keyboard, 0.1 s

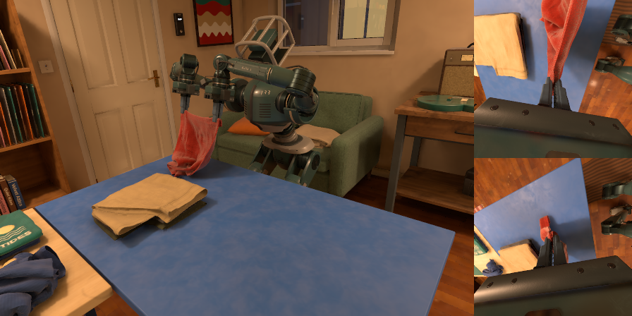R -250 288 1300, -19 97 -17, 72 25 64, 4. L -96 289 1126, -19 96 -18, 73 26 63, 5. Base. Camera 1311, -2 37 93, 100 6 0

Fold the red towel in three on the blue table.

R> a1 r13 w1 k1 j1 x4 L> r12 w1 k1 j1 z2
